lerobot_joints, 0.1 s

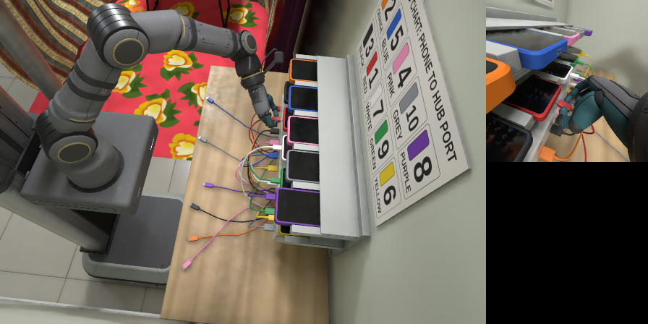R joints -36 36 3 89 124 -72 -9, 531 171 147, 59 -4 -81, -5 -100 1, 4, tips 15 27 91, 16 48 92, 5 38 54. Torso joints 527. Base. Camera 459 -325 832, -1 46 -89, 99 10 4
{"j1.pos": -36.1, "j2.pos": 36.2, "j3.pos": 3.2, "j4.pos": 88.7, "j5.pos": 124.0, "j6.pos": -72.0, "j7.pos": -9.2, "grip.pos": 4, "thumb_x.pos": 14.7, "thumb_y.pos": 26.7, "thumb_z.pos": 90.6, "index_x.pos": 15.5, "index_y.pos": 48.2, "index_z.pos": 91.9, "middle_x.pos": 5.2, "middle_y.pos": 37.7, "middle_z.pos": 54.0, "t1.pos": 527.1, "forward.pos": 0.0, "left.pos": 0.0, "turn_left.pos": 0.0}

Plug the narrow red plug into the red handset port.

{"j1.pos": -35.7, "j2.pos": 36.4, "j3.pos": 3.1, "j4.pos": 87.9, "j5.pos": 124.0, "j6.pos": -72.0, "j7.pos": -9.8, "grip.pos": 0, "thumb_x.pos": 16.7, "thumb_y.pos": 32.7, "thumb_z.pos": 88.6, "index_x.pos": 16.5, "index_y.pos": 42.2, "index_z.pos": 88.9, "middle_x.pos": 5.2, "middle_y.pos": 37.7, "middle_z.pos": 53.0, "t1.pos": 527.1, "forward.pos": 0.0, "left.pos": 0.0, "turn_left.pos": 0.0}
